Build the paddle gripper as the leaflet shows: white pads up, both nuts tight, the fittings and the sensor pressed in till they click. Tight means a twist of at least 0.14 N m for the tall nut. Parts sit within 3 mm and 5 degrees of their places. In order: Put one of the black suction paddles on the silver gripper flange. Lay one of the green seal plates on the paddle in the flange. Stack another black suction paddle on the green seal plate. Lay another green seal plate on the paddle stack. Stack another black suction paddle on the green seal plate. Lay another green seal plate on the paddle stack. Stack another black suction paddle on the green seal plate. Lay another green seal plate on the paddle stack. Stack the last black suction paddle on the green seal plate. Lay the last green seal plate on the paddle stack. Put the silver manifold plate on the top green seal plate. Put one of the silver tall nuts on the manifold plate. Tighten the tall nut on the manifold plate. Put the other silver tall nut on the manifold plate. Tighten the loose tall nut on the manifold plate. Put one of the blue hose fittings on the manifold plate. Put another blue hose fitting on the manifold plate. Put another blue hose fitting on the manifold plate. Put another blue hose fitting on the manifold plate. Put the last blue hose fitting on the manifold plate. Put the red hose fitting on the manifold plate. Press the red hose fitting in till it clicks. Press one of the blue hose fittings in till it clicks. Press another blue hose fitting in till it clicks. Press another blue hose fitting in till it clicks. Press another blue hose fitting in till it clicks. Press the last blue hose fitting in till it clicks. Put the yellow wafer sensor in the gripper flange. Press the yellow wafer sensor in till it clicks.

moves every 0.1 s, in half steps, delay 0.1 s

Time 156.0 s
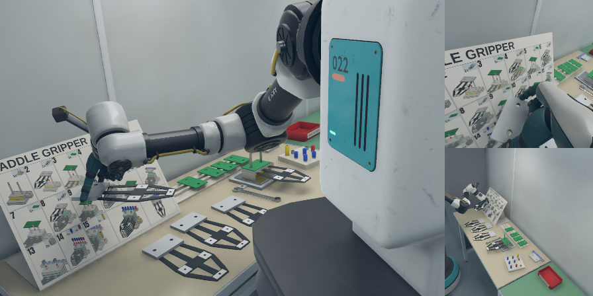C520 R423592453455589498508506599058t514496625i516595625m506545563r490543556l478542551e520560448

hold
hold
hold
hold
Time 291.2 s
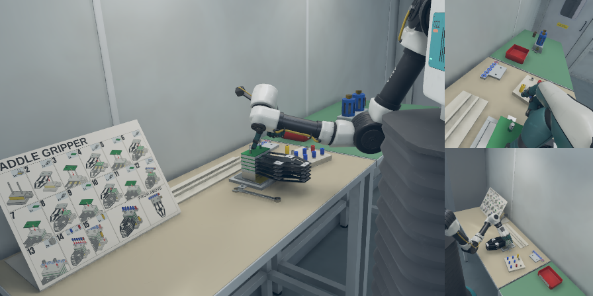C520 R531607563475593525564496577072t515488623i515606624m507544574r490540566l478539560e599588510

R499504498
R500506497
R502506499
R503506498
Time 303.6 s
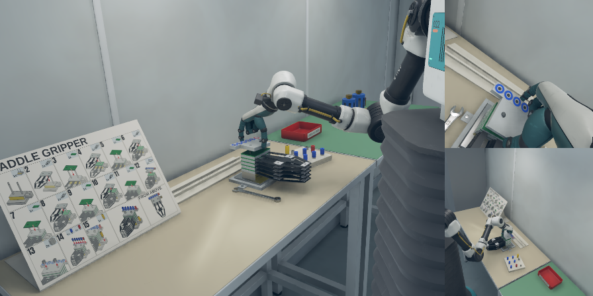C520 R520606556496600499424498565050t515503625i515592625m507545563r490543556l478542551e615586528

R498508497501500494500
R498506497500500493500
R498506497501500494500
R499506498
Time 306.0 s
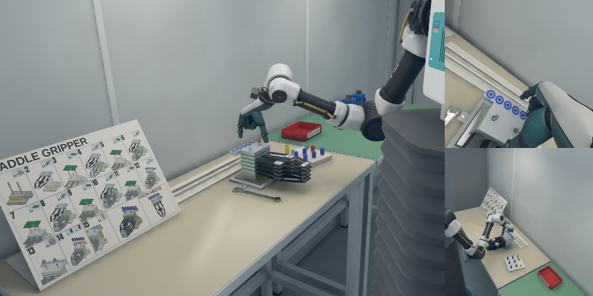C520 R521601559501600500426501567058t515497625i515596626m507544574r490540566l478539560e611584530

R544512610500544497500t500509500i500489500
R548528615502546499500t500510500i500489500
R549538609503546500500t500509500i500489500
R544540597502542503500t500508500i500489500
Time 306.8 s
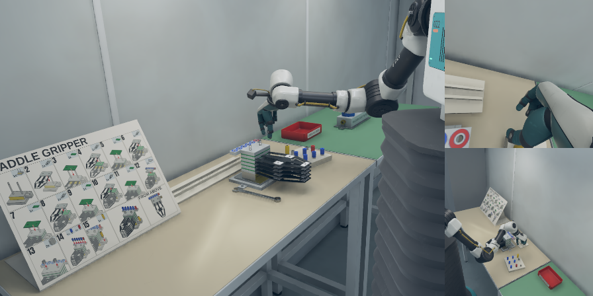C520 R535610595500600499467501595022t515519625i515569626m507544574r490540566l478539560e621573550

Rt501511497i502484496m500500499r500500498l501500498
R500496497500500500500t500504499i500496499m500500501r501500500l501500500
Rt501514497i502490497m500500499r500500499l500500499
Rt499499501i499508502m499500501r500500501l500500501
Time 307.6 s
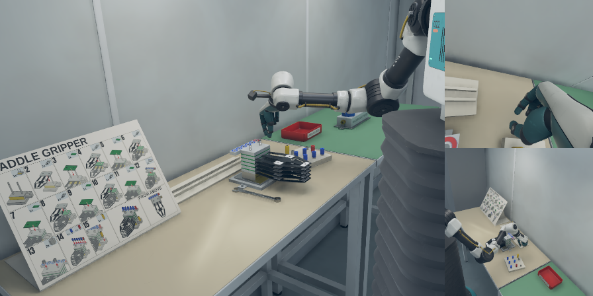C520 R538611597500600500471500596006t515531624i516560624m506544574r490540566l479539559e623573549

B475518465
B484510479
hold
hold
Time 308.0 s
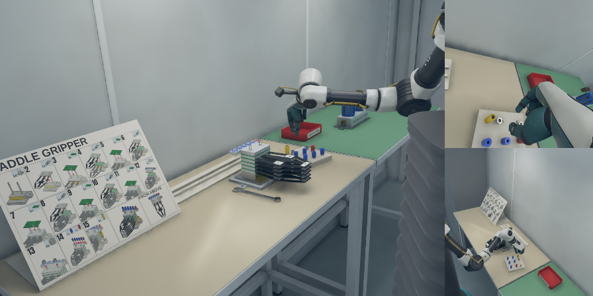C520 R562609595499600501479499598011t515529625i515565625m507544574r490540566l479539559e641573543

hold
hold
hold
hold
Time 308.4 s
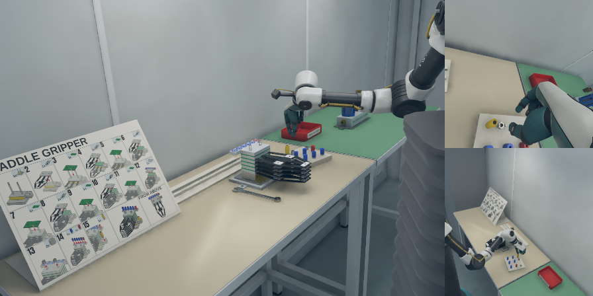C520 R559612598500600500479500598011t515529625i515565625m507544574r490540566l479539559e640573543

hold
R499498498
hold
hold
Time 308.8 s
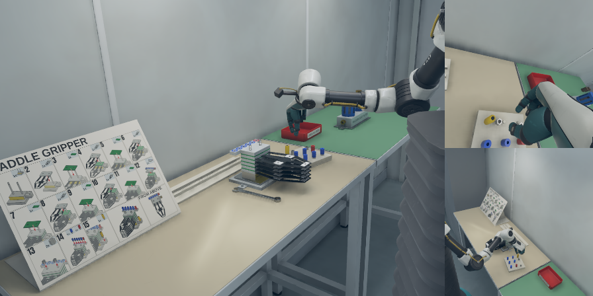C520 R561611597500600500479500598011t515529625i515565625m507544574r490540566l479539559e641573543

R496514498
R498528497
R498536497
R499528498
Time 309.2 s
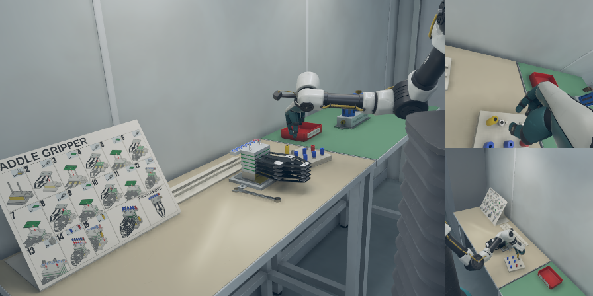C520 R560614597500600500480500598011t515529625i515565625m507544574r490540566l479539559e640574541

R500518497
hold
hold
hold
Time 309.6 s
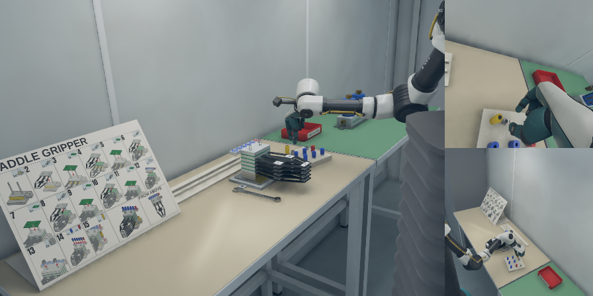C520 R559618597500600500479500598011t515529625i515565625m507544574r490540566l479539559e639576539

R500504497
R500512497
R499524496499498498500
R499532496
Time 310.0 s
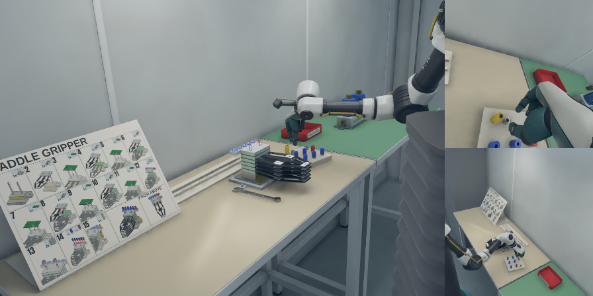C520 R560620597500600500479500598011t515529625i515565625m507544574r490540566l479539559e639576538

R500540497
R502540499
R500528497
R500514497
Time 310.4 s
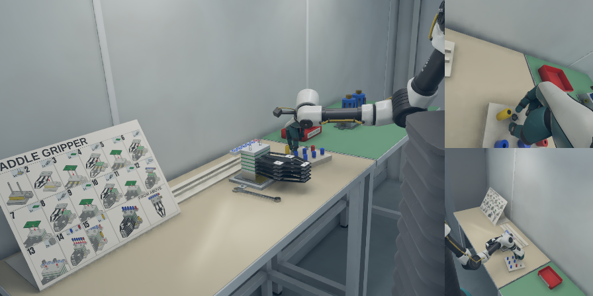C520 R560628597501600499479501598011t515529625i515565625m507544574r490540566l479539559e637578535

hold
hold
Rt500506500i500496500
hold
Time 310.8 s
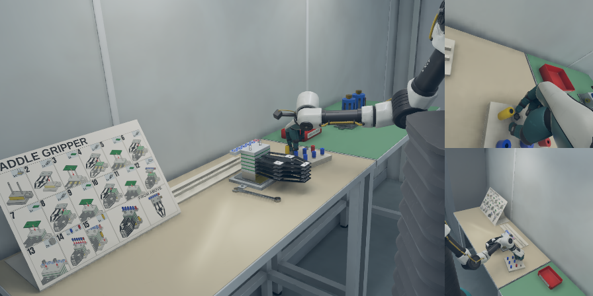C520 R560629597500600500479500598011t515529625i515565625m507544574r490540566l479539559e637579535

Rt500506500i500495500
Rt500505500i500495500
Rt500505500i500495500
Rt500501500
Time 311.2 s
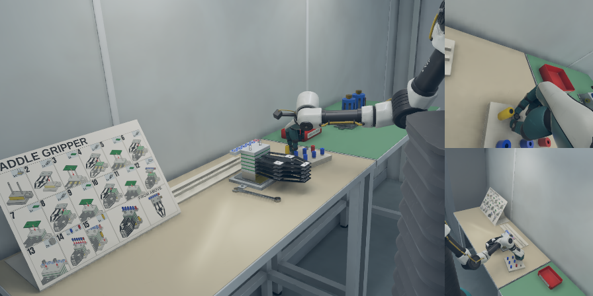C520 R559629597500600500479500598003t515535625i515561626m507544574r490540566l479539559e637579535

Rt501505498i501494498m500500499
Rt501510496i502490496m500500497r500500497l500500498
Rt501514495i502487495l501500497
Rm500500497r500500497
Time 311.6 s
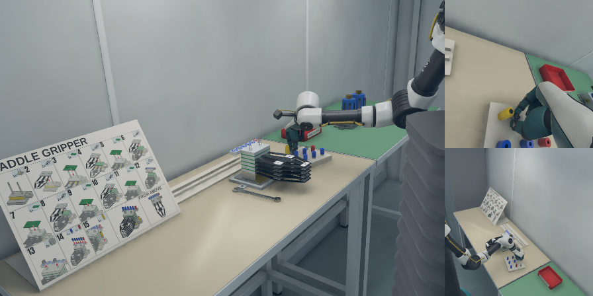C520 R559629597500600500479500598001t515536624i516559625m507544572r490540564l479539558e637579535

Rm500500497r500500497l501501497
Rt502512496m500500497r500500497
Rm500500497r500500497l500500498
Rm500500497r500500497l500500498
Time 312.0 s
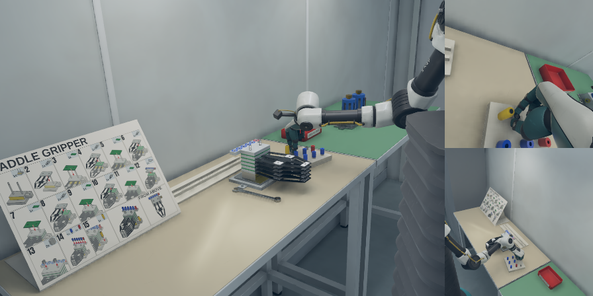C520 R559629597500600500479500598000t515537624i516559625m507544569r490540561l479540555e637579535

R500490497
R500472497500498500500m500500497r500501497l500501498
R496446495500484500500
R490420487500462500500m500500497l500501498
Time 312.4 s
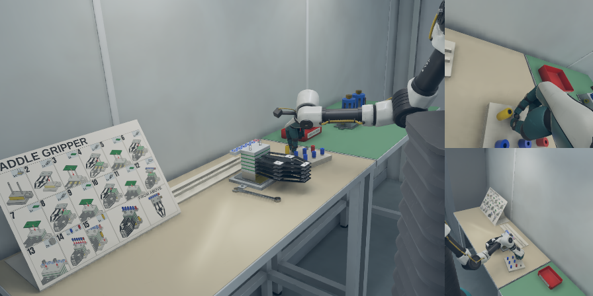C520 R559626597500600500477500597000t515536624i516559625m507544566r490541558l479540552e637579535

R480412475500442500500
R467420460500430500500m500501498r499501499l500501499
R455436449499424498500
R446446443499422498500
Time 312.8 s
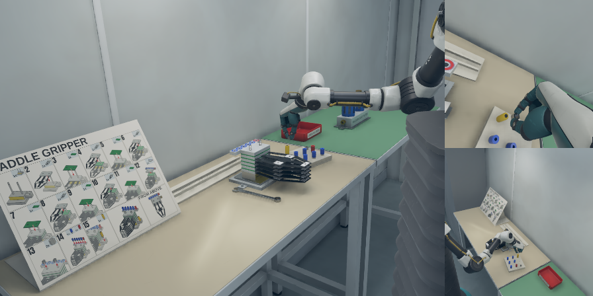C520 R555612592501600500442500582001t515536624i516559625m507545563r490542556l478542551e645571544

R442454438499422498500
R440458438498422501500
R440462438498422501500
R441464437498420501500
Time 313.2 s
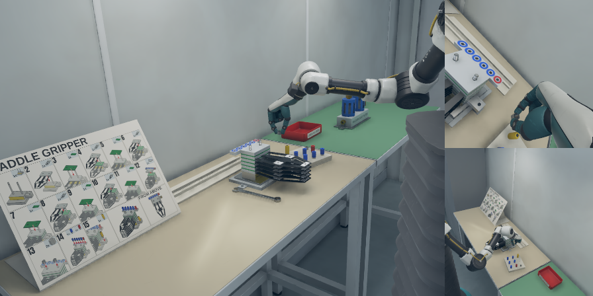C520 R544603580502600500409501542001t515536624i516559625m507545563r490542556l478542551e643568548

R443466436498422501500
R443468436498422501500
R443472436498422501500
R444474437498420501500
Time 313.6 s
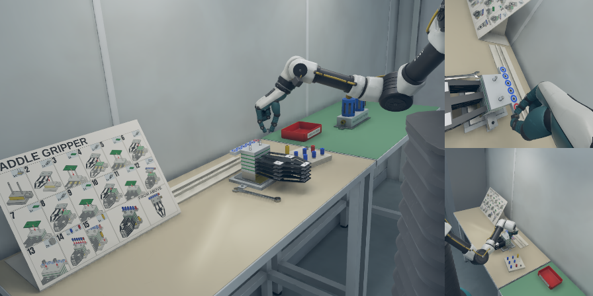C520 R533598568501600501400501490001t515536624i516559625m507545563r490542556l478542551e631568546

R447478437498422501500
R451484439498422501500
R455494441500424500500
R461502449500430500500
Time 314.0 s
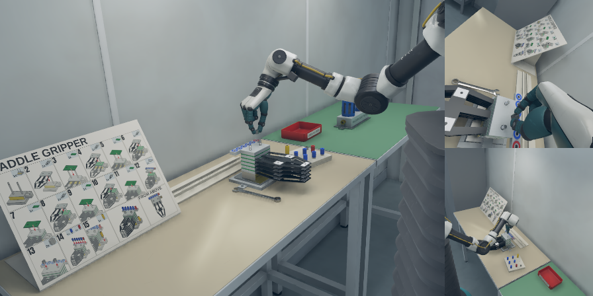C520 R523595556501600500419501441001t515537624i516559625m507545563r490542556l478542551e612567540

R471514459498446501500
R484524472500466503500
R493522485501482502500
R501510494
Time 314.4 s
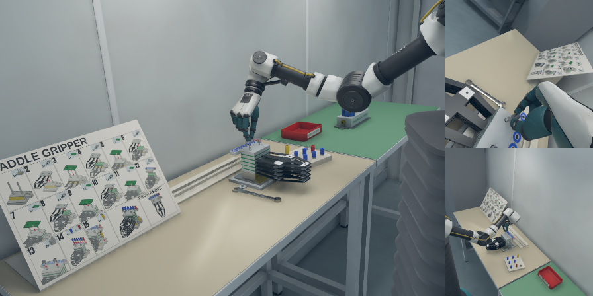C520 R517599549500600500442500418001t515537624i516559625m507545563r490542556l478542551e597563533

hold
hold
hold
hold
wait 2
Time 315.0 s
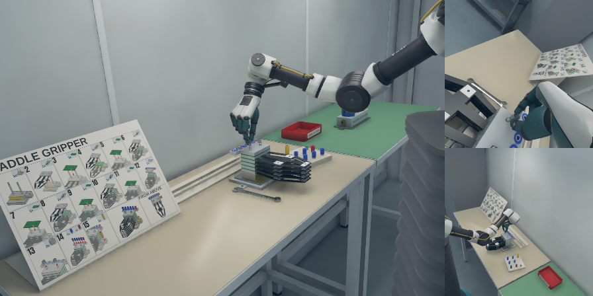C520 R517600549500600500444500417001t515537624i516559625m507545563r490542556l478542551e596563532

hold
R503496498
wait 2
R502498496
R503500498
R503502498
R503504498
R503504498
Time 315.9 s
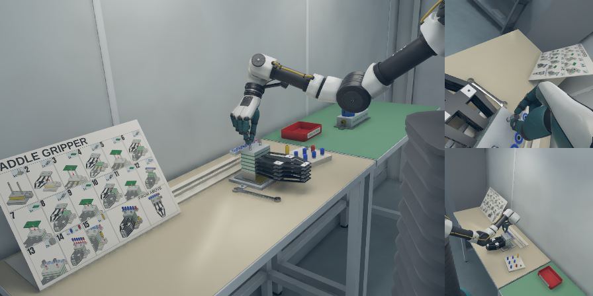C520 R517600549500600500443500418001t515537624i516559625m507545563r490542556l478542551e596563532

R502506496
R502506496
R502508496
R503508498
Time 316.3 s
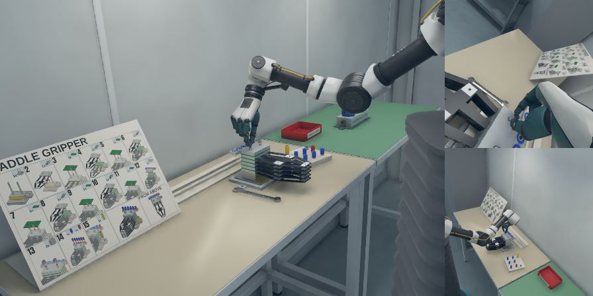C520 R518602549500600500444500417001t515537624i516559625m507545563r490542556l478542551e596564531

R503508498
R502506499
R500506497
R502504496
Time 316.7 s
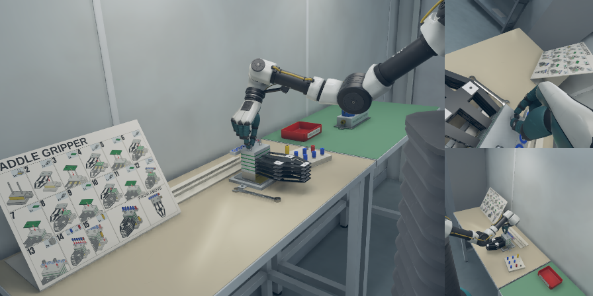C520 R518604549500600500443500418001t515537624i516559625m507545563r490542556l478542551e596564531

R502502496
R503496498
hold
hold
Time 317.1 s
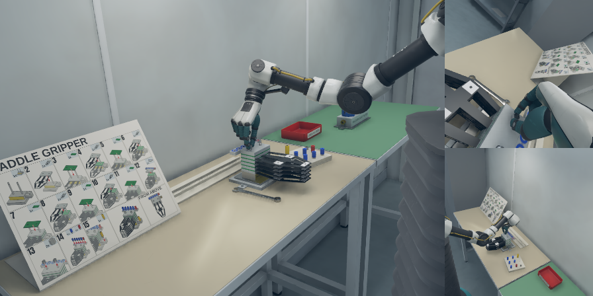C520 R518605549500600500443500418001t515536624i516559625m507545563r490542556l478542551e596564531

hold
R502496496
hold
R502496496500510500500
R502496496500532500500
R503496498500562500500
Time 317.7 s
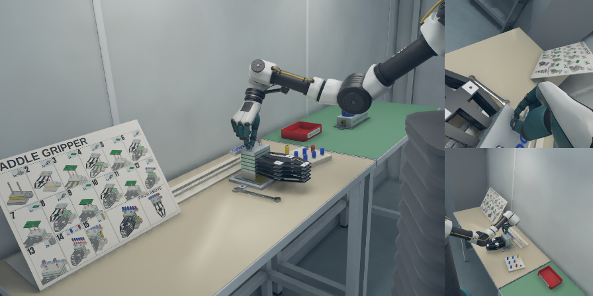C520 R518605549500600500442500419001t515536624i516559625m507545563r490542556l478542551e597564531

R503496498500590500500
R503496498500608500500
R502498496500616500500
R502498496501618502500
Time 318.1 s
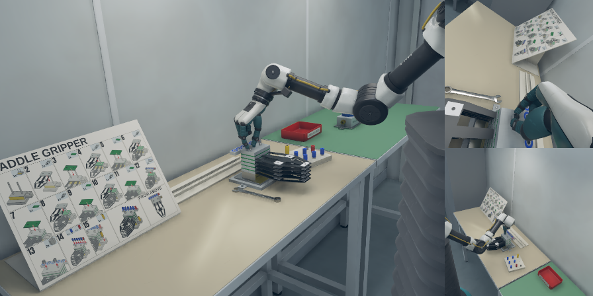C520 R518605549501600500409501460001t515536624i516559625m507545563r490542556l478542551e609574529

R502498496503618500500
R500496497502616499500
R500498497502616499500
R502498499502618499500
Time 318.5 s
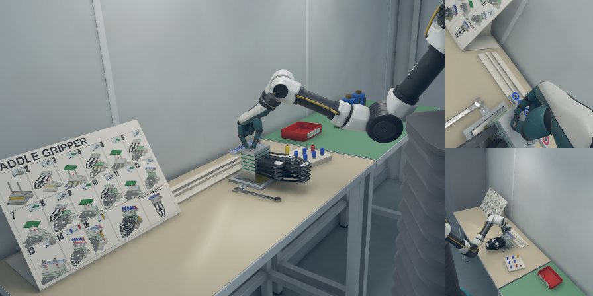C520 R518605549500600499407500536001t514536624i516559625m507545563r490542556l478542551e611583514

R503496498502618499500
R502496499502618499500
R500498497502618496500
R502496499502618496500
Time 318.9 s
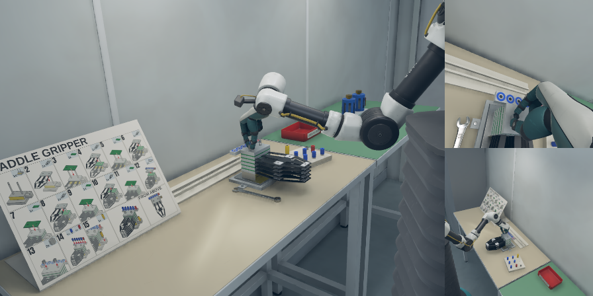C520 R518605549499600499460501592001t515536624i516559625m507545563r490542556l478542551e600581500

R503496498502618499500
R503496498502598499500
R503496498502554499500
R504496499500518500500
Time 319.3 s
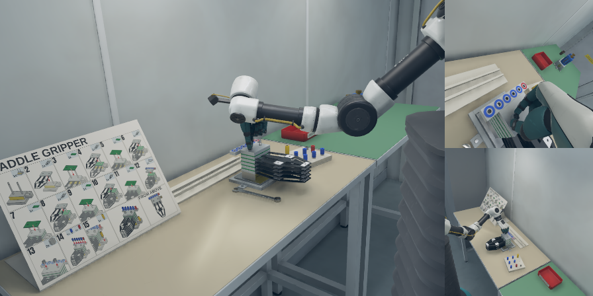C520 R518605549500600500534500594001t515536624i516559625m507545563r490542556l478542551e584569497

hold
hold
R503496498500486500500t501511497i501491497r500501500
R502496499500472500500t500504499i500497499
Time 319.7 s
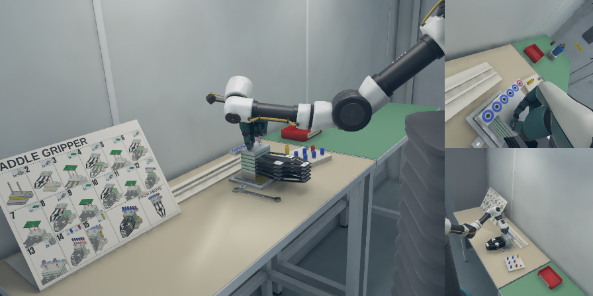C520 R518605549500600500542500591002t516535624i516558625m507545563r490542556l478542551e582567498

R503496498500460500500t500499500i500501500r500499500
R503498498500450500500t500497500i500503500r500499500
R503498498500420500500t499496500i500505500
R500498497498390501500
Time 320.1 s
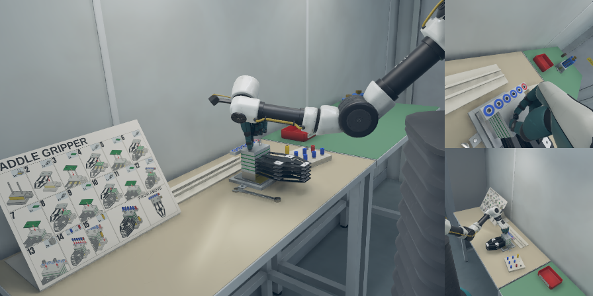C520 R518605549501600500520500598005t516533625i516560625m507545563r490542556l478542551e587572497

R502496499500374503500t499497500m500500501r500500501l500500501
R502496499501370502500i499501500m500498504r500500503l500498504
R502496499501370502500m500497506r500499503l500499503
R500496497500372503500m500499505r500499507l501498505
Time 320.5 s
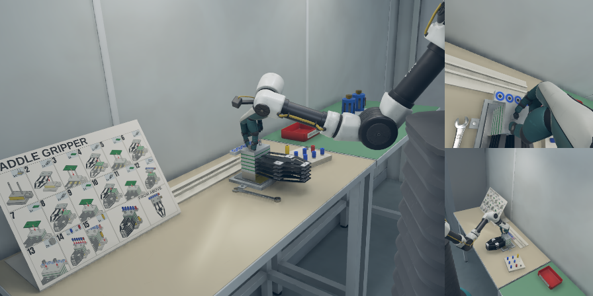C520 R518605549501600500445501584010t515530625i516564625m507545564r490541557l478541552e602582502

R499494496500376503500r500499505l500500503
R499494496498378501500m499500502r500500504l500500503
R499494496498380501500m499500502r500500502l500500502
R500494497496380501500m500500502r500500502
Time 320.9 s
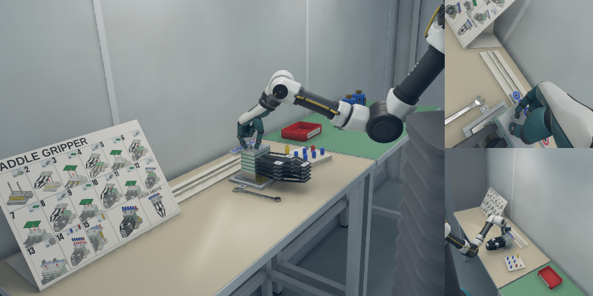C520 R518605549501600501401501515010t515529625i515564625m507543569r490540564l478540557e612582519

R500494497496382501500m500500502r500500502
R500494497496384501500m500500502l501500501
R500494497497390502500m500500502
R500492497498406501500m500500502
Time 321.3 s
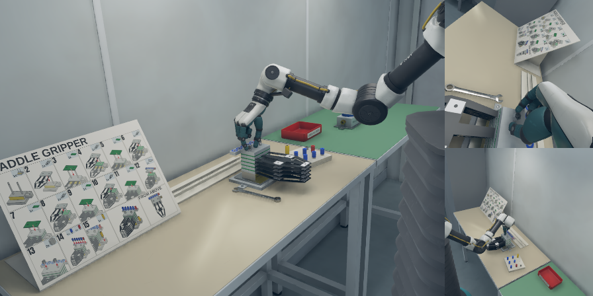C520 R518605549501600501420501440010t515529625i515564625m506543571r490540566l478540558e605571530

R500494497498422501500m500500502l500499501
R502494496500432500500m500501502
R502494496500442500500
R502494496500464500500
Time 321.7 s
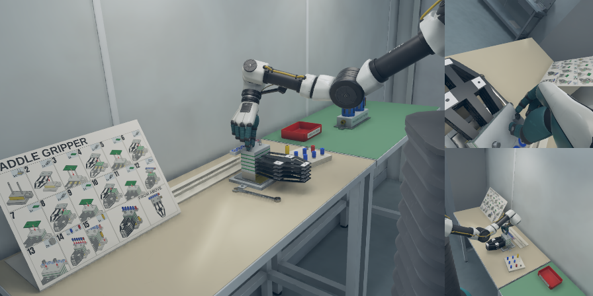C520 R518605549500600500465500407010t515529625i515564625m507543574r490540566l478539560e589558530

R503494498500486500500
R506496498
hold
hold
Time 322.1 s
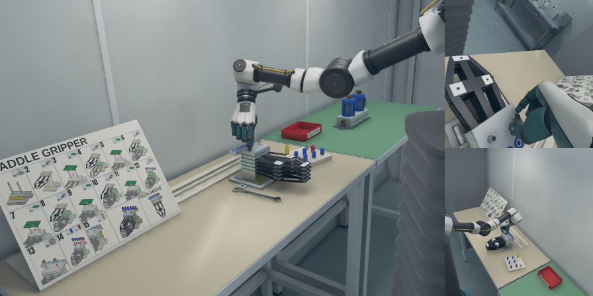C520 R518605549500600500480500402010t515529625i515564625m507544574r490540566l478539560e583551528

R499496496500510500500t500503500i500498500
R498498494500520500500t500506499i500496500
R499498496500524500500
R503498498501524502500t500505500i501495500
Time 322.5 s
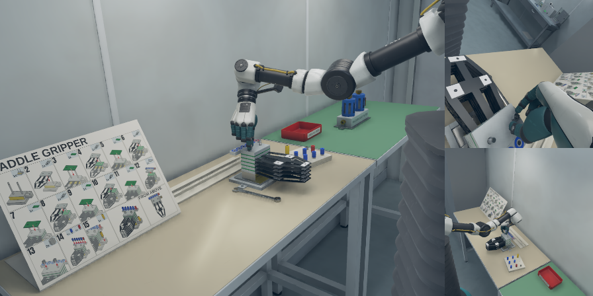C520 R517605549500600500474500403007t515532625i515563625m507544574r490540566l478539560e585553529

R503496498501526502500t500499500i500496500
R502496496500534500500i500495500
R502496496500546500500t501504499i501497499
R502498499500562500500t501511497i501492497m500500497r500500498l501501498
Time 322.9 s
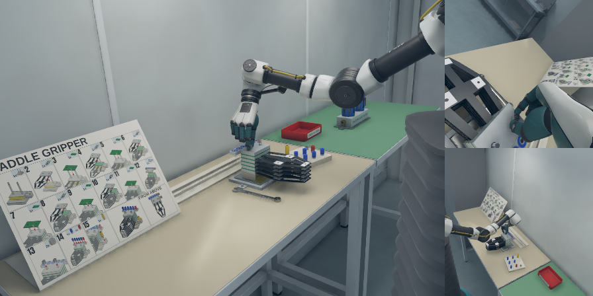C520 R517605549500600500457500410004t515532624i516559626m507544574r490540566l478539560e591560530

R504498499500582500500t502516495i502488495r500500497
R503498498500602500500i502487495m500500497l501501497
R503496498500614500500i502487495m500500497r500500497
R502496496500616500500t502513496m500500497r500500497l500500498
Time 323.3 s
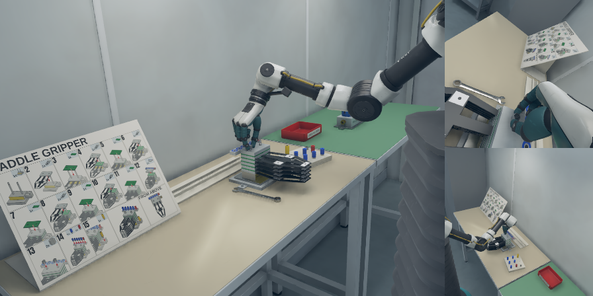C520 R518605549501600500418501443001t514535624i516558625m507544572r490540564l479540558e605571530

R502496496501618502500m500500497r500500497l500500498
R502496496501620502500
R502496496502622499500m500500497r500500497l500501498
R502496496502622499500
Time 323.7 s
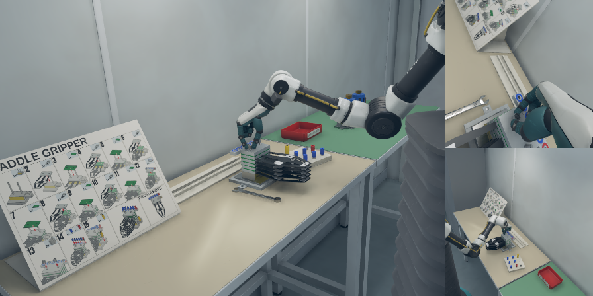C520 R518605549500600499402500519001t514535624i516558625m507544568r490540561l479540555e612582519

R502496496502622499500m500500497r500501497l500501498
R502496496502620499500
R502496496500622497500m500500497r500501498l500501498
R502496496502624496500
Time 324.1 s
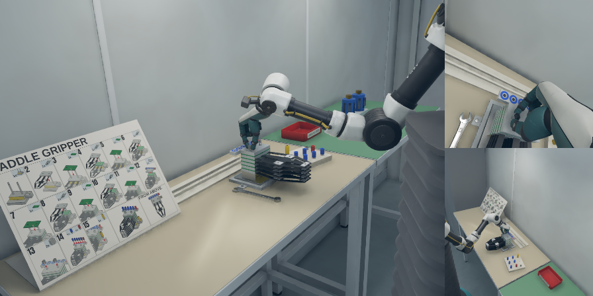C520 R518605549499600499446500584001t514536624i516558625m507544565r490541558l478541553e603583502

R500496497502624496500
R500496497500620497500m500501499r500502499
R502494496500586497500
R502494496500544497500
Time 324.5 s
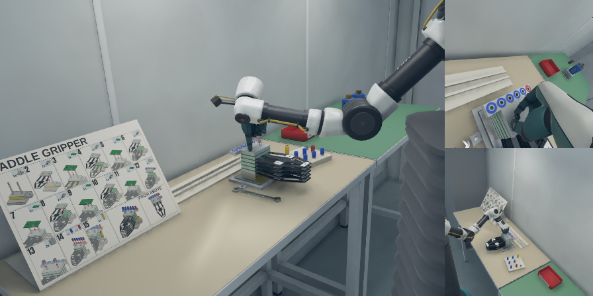C520 R518606549499600500523500597001t514535624i516558625m507544563r490542556l478542551e587572497

hold
hold
hold
hold
